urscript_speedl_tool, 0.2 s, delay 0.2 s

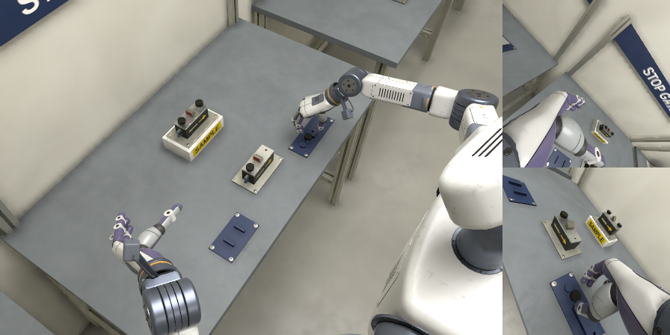R 179 1107 933, 0 100 0, -100 0 6, 34, tips 15 22 124, 24 72 126, 7 72 125, -10 40 66, -21 39 60. L -191 732 413, 15 25 96, 92 -39 -4, 96, tips 15 12 123, 21 -106 124, 4 -106 125, -13 -107 122, -28 -104 102. Camera 1175, 0 82 58, 100 0 0

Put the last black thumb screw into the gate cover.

speedl(in_tool([0.001, 0.000, 0.064, 0.00, 0.00, 0.00]), a=5) # right
rq_move(164) # right
set_thumb([0.000, 0.000, 0.000]) # right
set_index([0.000, 0.000, 0.000]) # right
set_middle([0.000, 0.000, 0.000]) # right
set_ring([0.000, 0.000, 0.000]) # right
set_little([0.000, 0.000, 0.000]) # right
speedl(in_tool([0.000, 0.000, 0.000, 0.00, 0.00, 0.00]), a=5) # left
rq_move(0) # left
set_thumb([0.000, 0.000, 0.000]) # left
set_index([0.000, 0.000, 0.000]) # left
set_middle([0.000, 0.000, 0.000]) # left
set_ring([0.000, 0.000, 0.000]) # left
set_little([0.000, 0.000, 0.000]) # left
